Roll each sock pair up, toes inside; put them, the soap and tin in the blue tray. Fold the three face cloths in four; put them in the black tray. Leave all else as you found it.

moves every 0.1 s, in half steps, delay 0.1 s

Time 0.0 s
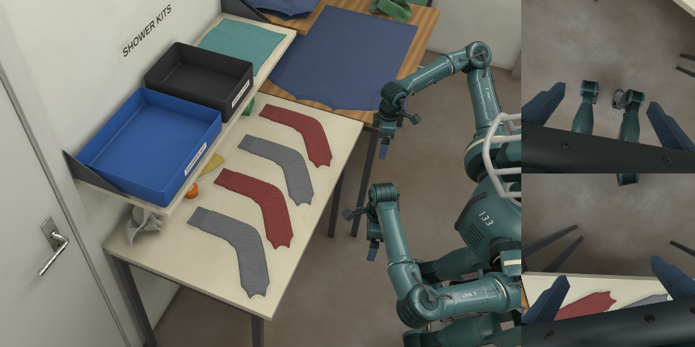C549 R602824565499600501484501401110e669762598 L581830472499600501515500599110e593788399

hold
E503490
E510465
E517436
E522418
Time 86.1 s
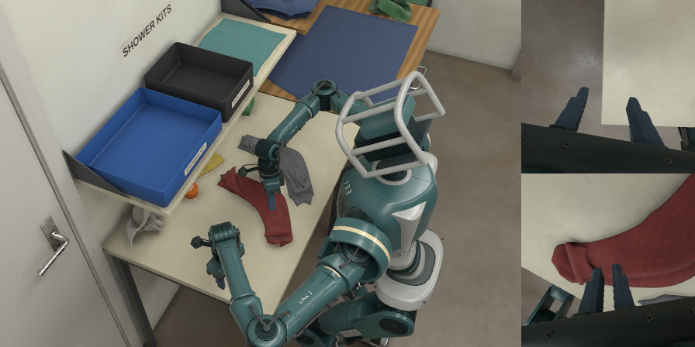C549 R510856524506596472481529594013e555798596 L478841449500600500557500582052e504784378

hold
hold
R504500485504500500520
R505502469507500501500
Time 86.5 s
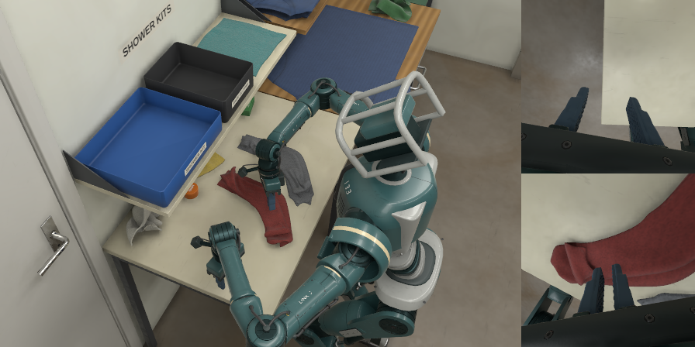C549 R510855524505597475481526595013e555796595 L478841449500600500557499582052e504784378

R507502453512500503500
R509502443517500503500
R511502438519500502500
R512502435519500502500
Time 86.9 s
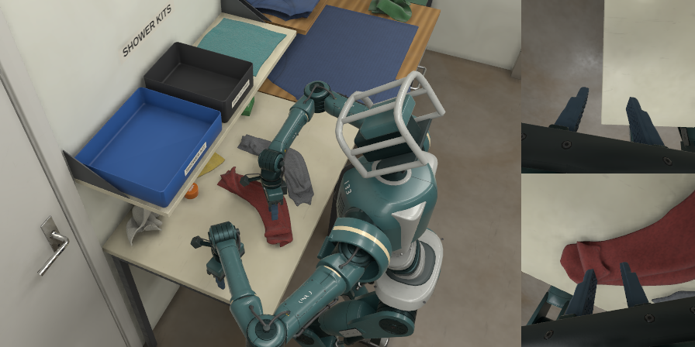C549 R511856515503599483481517597033e548794588 L478841449500600500557500582052e504784378

R510504436517500503500
R511508438517500503500
R508526450517500503500
R506544466515500504500
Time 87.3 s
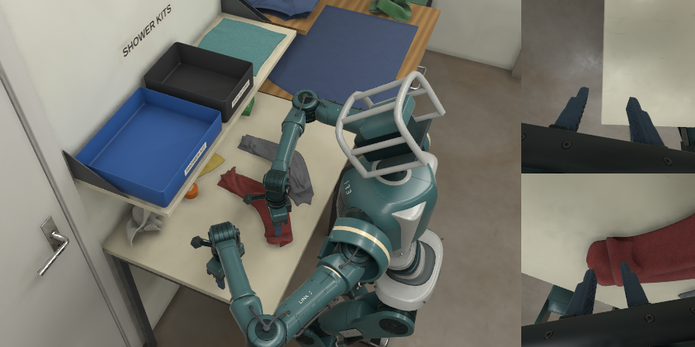C549 R513856501501600496481504598033e537792573 L478841449500600500557500582052e504784378

R504546480510500502500
R502536490505500502500
R501522497
R500508500
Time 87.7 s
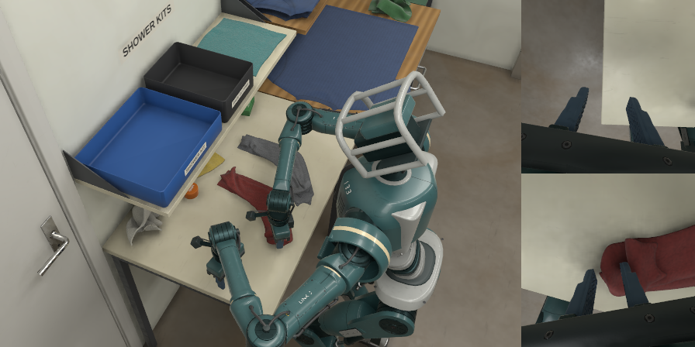C549 R514865496499600505481495598033e534795564 L478841449500600500557500582052e504784378

hold
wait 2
R500502500
R500504500
R500504500
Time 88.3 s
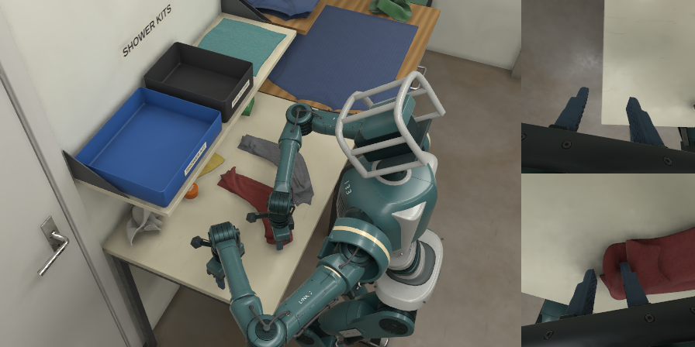C549 R514866496499600505481495598033e534795564 L478841449500600500557499582052e504784378

R500504500
R500506500
hold
R500502500
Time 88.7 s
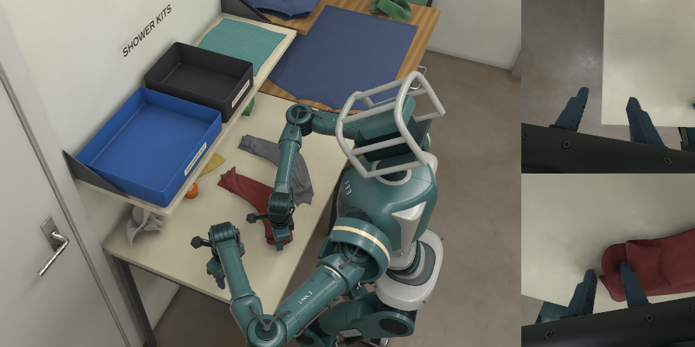C549 R514867496499600505481495598033e534796564 L478841449500600500557499582052e504784378

R500502500
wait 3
R500502500500500500496
hold
R500502500500500500496
R500504500
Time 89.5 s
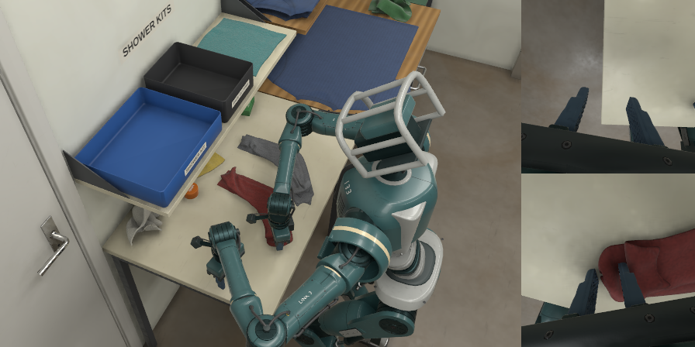C549 R514867496499600505481495598029e534796564 L478841449500600500557499582052e504784378

R500504500500500500496
hold
R500504500500500500496
hold
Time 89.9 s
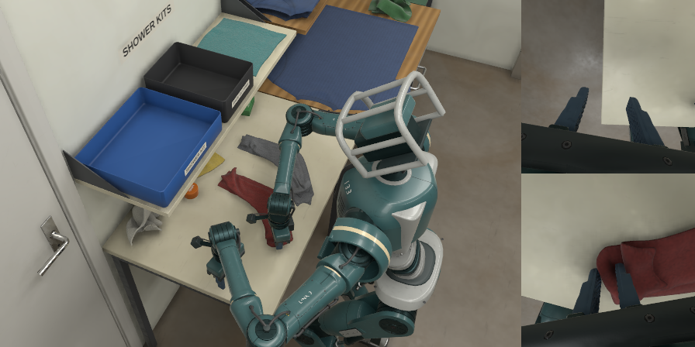C549 R514867496499600505481495598021e534796564 L478841449500600500557500582052e504784378

R500502500500498500496
hold
R500504500499500498497
hold
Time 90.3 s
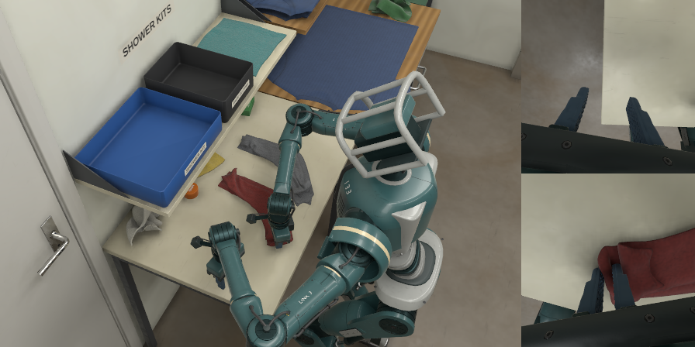C549 R514867496499600505480495598014e534796564 L478841449500600500557500582052e504784378

R502504499500500500497
hold
R502504499500500500497
hold
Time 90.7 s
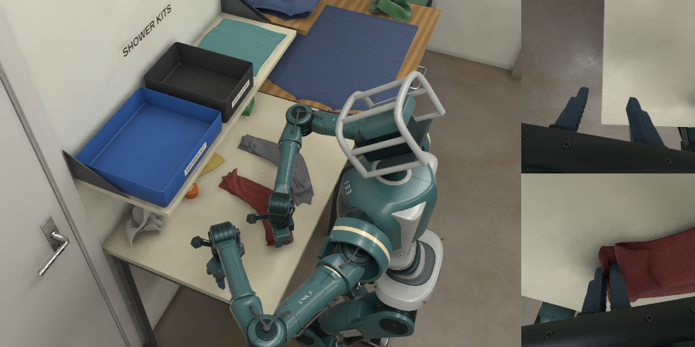C549 R514867496499600505480495598007e534796564 L478841449500600500557500582052e504784378

R500504500
hold
R500502500
R500502500500500500506
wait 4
R500496500492500497500 L506500504501504502495
R500486500483500497500 L511502508502510504500
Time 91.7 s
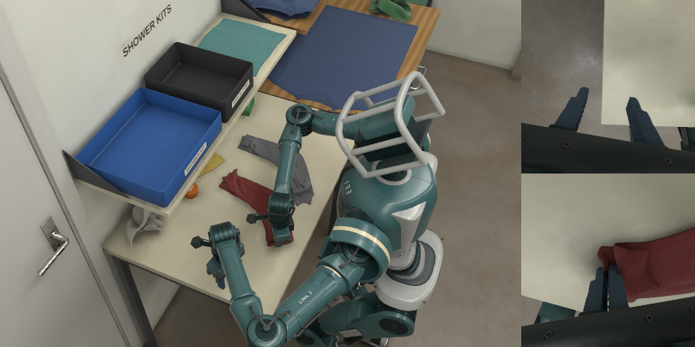C549 R514867496499600505480495598004e534796564 L478841449500600500557500582052e504784378

R501476502473502495500 L518504516502516504495
R499468503468502493500 L523504520504522505500
R497468508465500492500 L529504529505524506495
R497474512464500495500 L532506536507522506500
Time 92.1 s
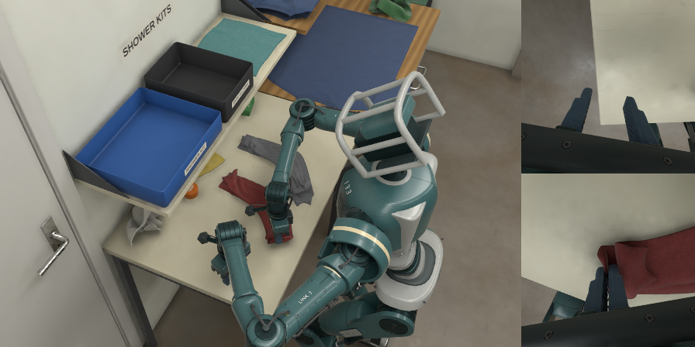C549 R514863496503599488481512597004e538798573 L481841452497600502566500575043e504784378

R497482517464500495500 L536510545507522506495
R496488520464500493500 L540512552507522506500
R495488522463500491500 L541510554507522506497
R493488523464500493500 L541510554509522505500
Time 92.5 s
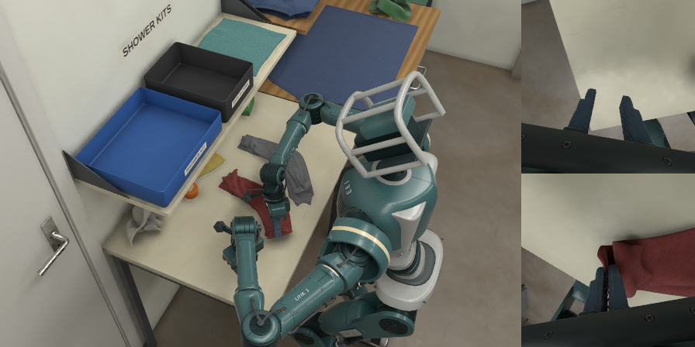C549 R514859500507593463482538591004e547803585 L489843461494599508578500563033e501785382

R494490525464500493500 L542512558511524506500e473492537
R495494527464500495500 L545514563511524506500e467494548
R494500529466502494500 L548516570511524506500
R492506530471502494500 L548520575513524505500
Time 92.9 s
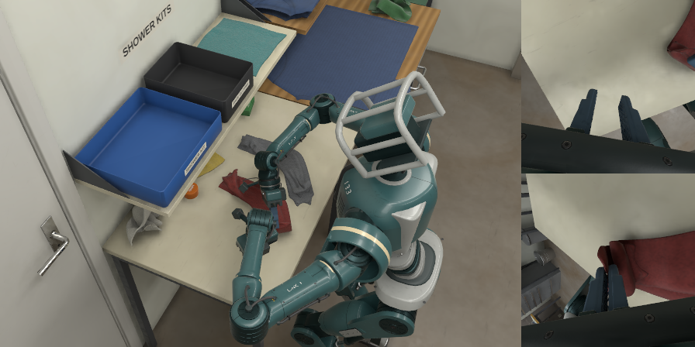C549 R513857505512579440484561577004e557811593 L498845473491598516587500549030e494784391

R491510533473500495500 L547520577516526506500
R493510532476500496500 L543520579516524506500
R495514531480500496500 L538522582513522505500
R494516529 L527522582510520502500e473516585
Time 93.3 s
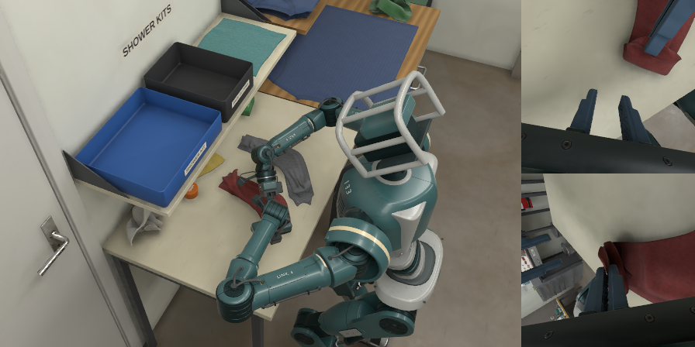C549 R511858512515565425488576563004e564818596 L508850490491596527595500532030e486787406

R494514525495500498500 L518518567507516501500e482508570
R495512518 L511514548504512500500
R498506510 L507508525
hold
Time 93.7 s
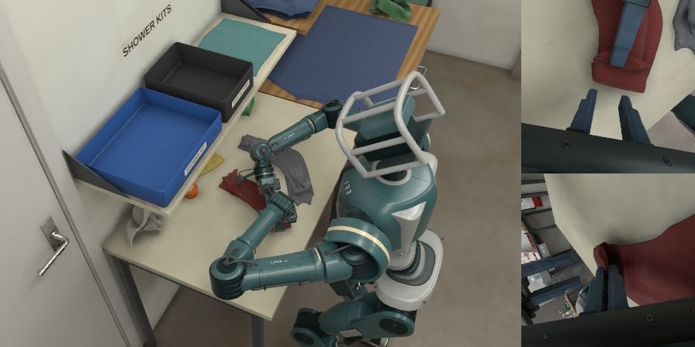C549 R510861517516560421489580559004e567821597 L512854504493594533598500520030e482789420

hold
hold
L501502502
L503502505498502501500
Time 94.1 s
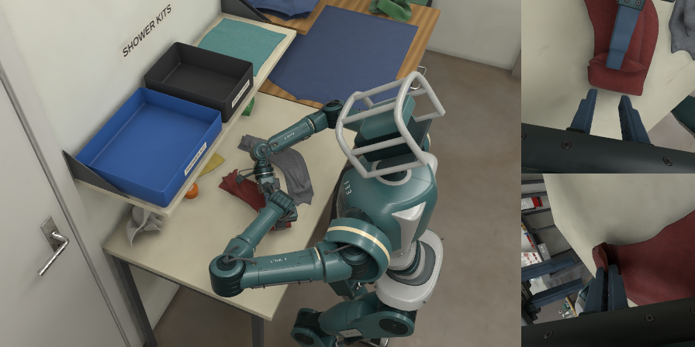C549 R510861518516560422489580559004e567820597 L512854505493594533598500520030e482790422

L502504508496502500500
L502504510
L502504510497500499500
L504506509496500500500
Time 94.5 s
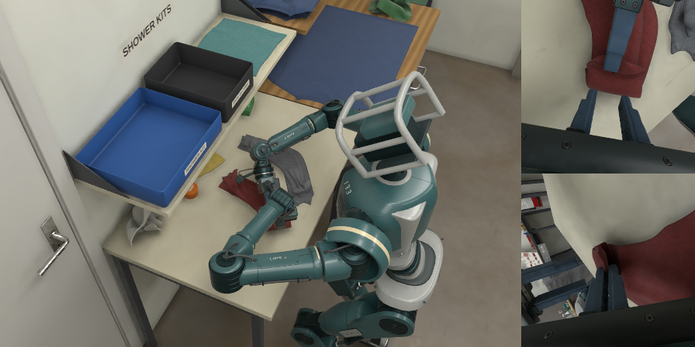C549 R510861518516560422489580559004e567820597 L513855507494595531598500519030e481790425

L504506509496500500500
L504506509496500500500
L504504509497502499500
L504504509497502499500
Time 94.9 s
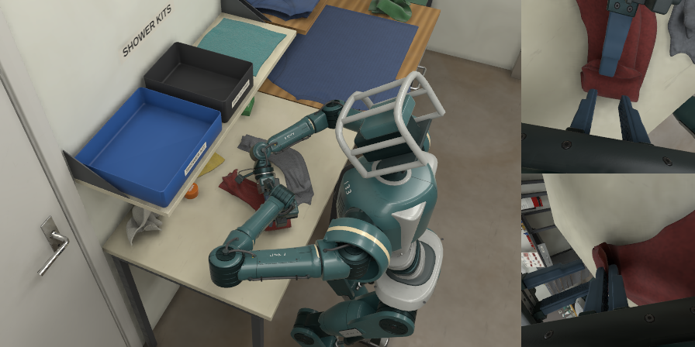C549 R510861517516560422489580559004e567820597 L514856509494596529598500519030e481790429

L502504510496500500500
L502506508496500500500
L503508505
L502510504
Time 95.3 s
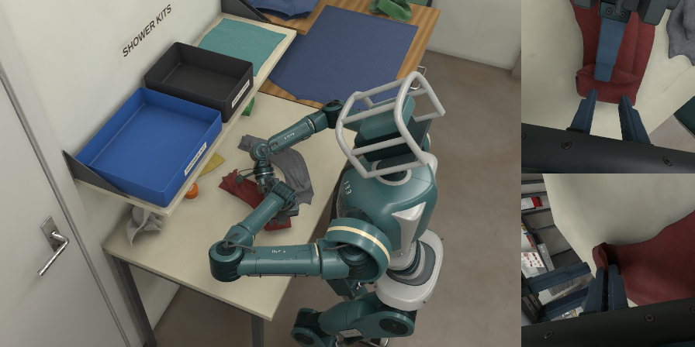C549 R510861518516560422489580559004e567820597 L514857511495596526598501518030e481790433

L500510504499500498500
L500510504497500499500
L502512504
L502512504
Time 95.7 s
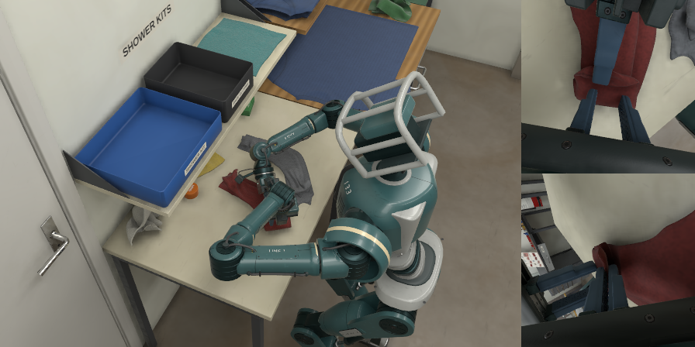C549 R510861517516560422489580559004e567820597 L515859512495597525598500518030e481792434

L502512504
L501512502500502500500
L500512500
L500510500
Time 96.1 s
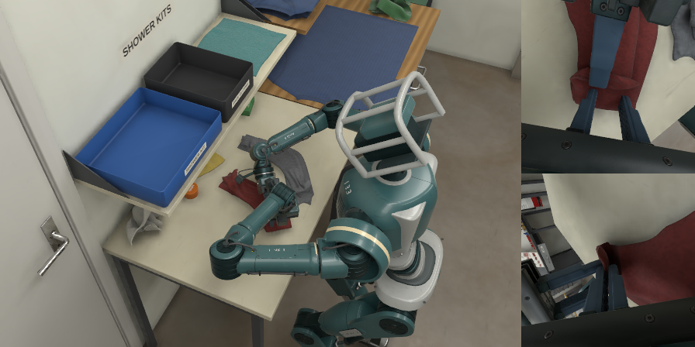C549 R510861517516560422489580559004e567820597 L515862512495597525598500518030e481793435

L500508500
hold
hold
R500500500
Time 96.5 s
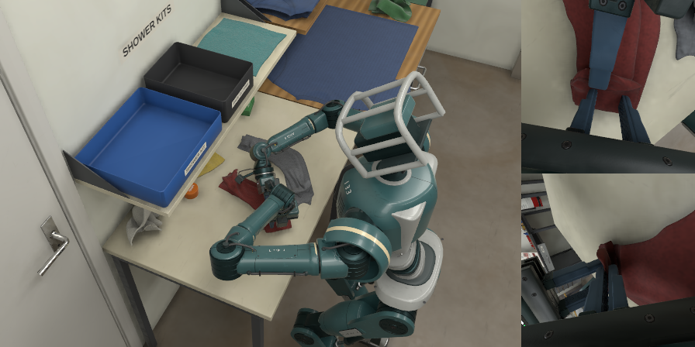C549 R510862517516560422489580559004e567820597 L515863512495597525599500517030e481794435

hold
L500504500
L500506500
L501506502
L501506502
L500506500
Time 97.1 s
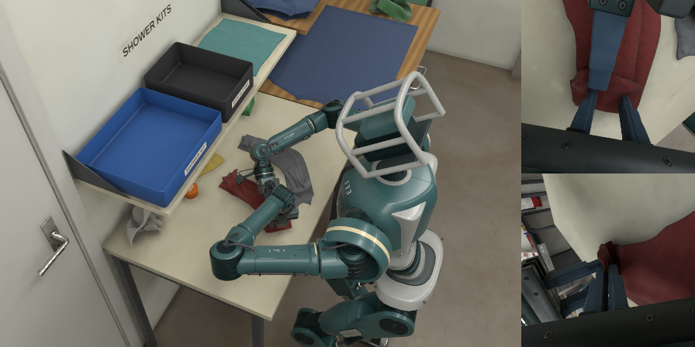C549 R510862517516560422489580559004e567820597 L515864512495597525599500517030e481794435

L500506500
L500508500
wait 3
L500508500
hold
hold
R500500500500500500510
hold
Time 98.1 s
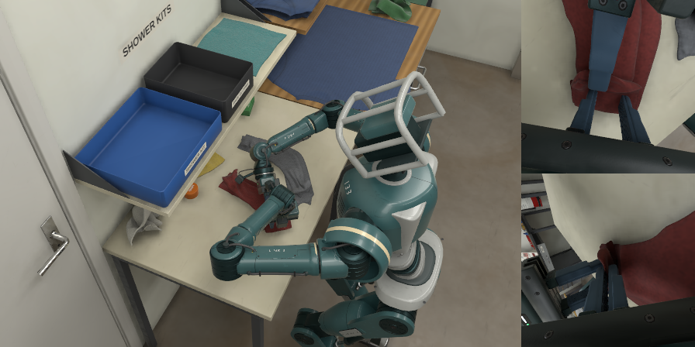C549 R510862517516560422489580559004e567821597 L515864513495597525599501517030e481795435

hold
hold
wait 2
R498500510504500503500
R495500518510500502500
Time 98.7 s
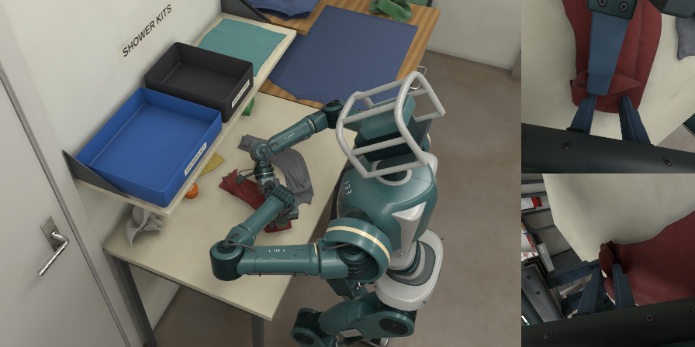C549 R510862517515560422489580559014e567820597 L515864512495597525599500517030e481795436

R493500528517500503500
R493498532522498505500
R493492532525498506500
R495486527527500505500
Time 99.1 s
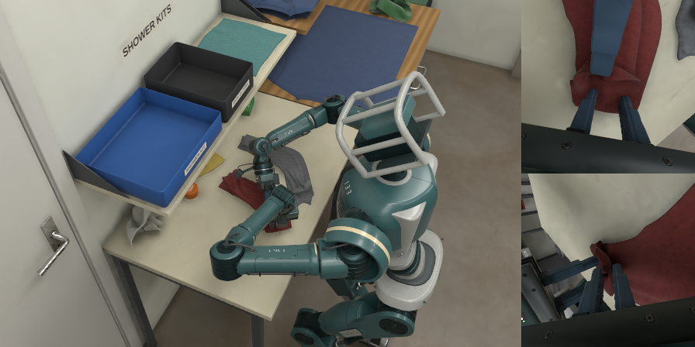C549 R509861523514571430486571569014e566816598 L515864513495597525599500517030e481795436

R497480517529500504500
R500474509527500505500
R500478504522500505500
R500484504517500503500
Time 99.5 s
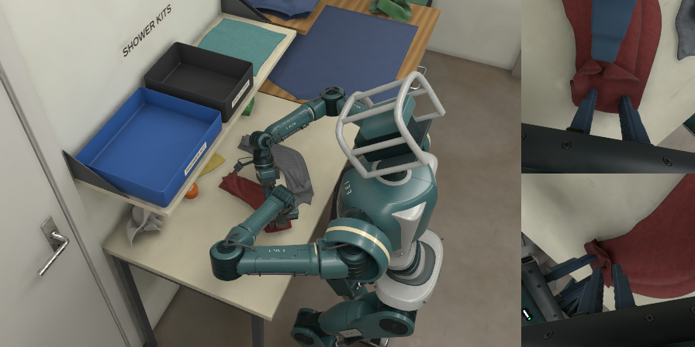C549 R508856527510583446483555582014e564809600 L515864512495597525599500517030e481795436

R498492501510500502500
hold
hold
hold
R500500500 L500498500
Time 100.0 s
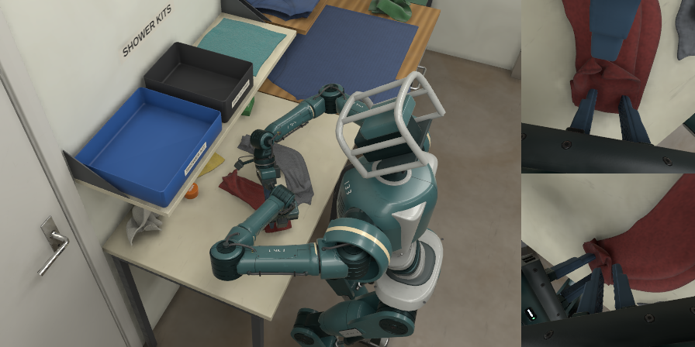C549 R508855527509587451483550585014e563805600 L515864513495597525599500517030e481795436

L501496502497498499500
L503490501
L502480499
L501474497499500498500
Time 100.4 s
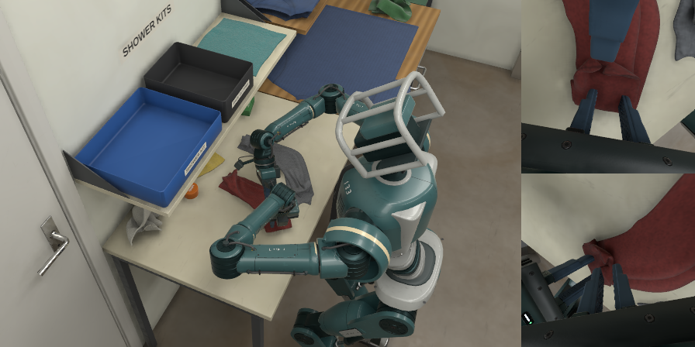C549 R508855527509587451483550585014e563805600 L515863513495597523598500518030e481794436

L500476496
L501480497
L501486497
hold
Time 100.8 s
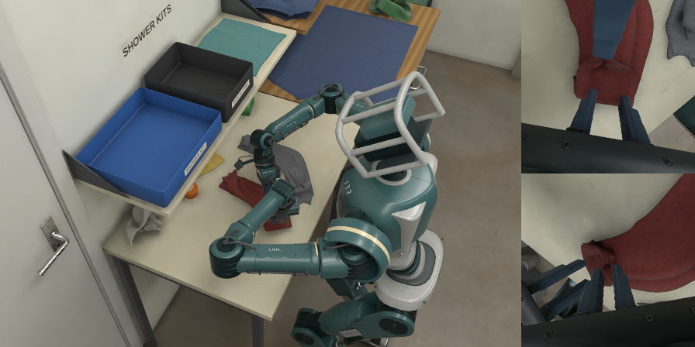C549 R508855527509587451483550585014e563805600 L515858512496597523598500518030e481791435

hold
L498500501
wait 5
R502498504502500499523 L494494483500496500500
R505496506504500500500 L488486464501494502500
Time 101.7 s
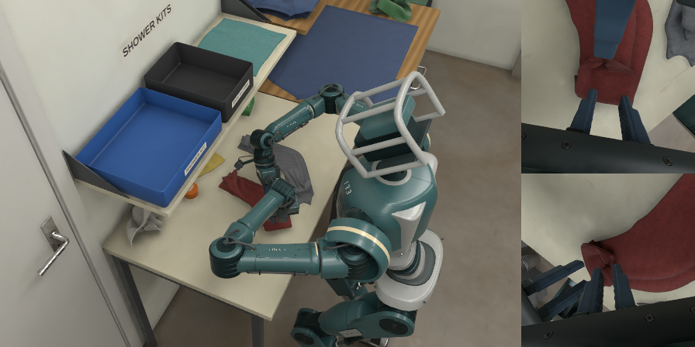C549 R508855527509587451483550585014e563805600 L515857512496597523598500518030e481790435

R509494509507498501500 L479478441501490502500
R512494512512498501500 L472474427500486500500
R512494507514498502500 L465472421499484498500
R512494497520498504500 L460474419497484499500
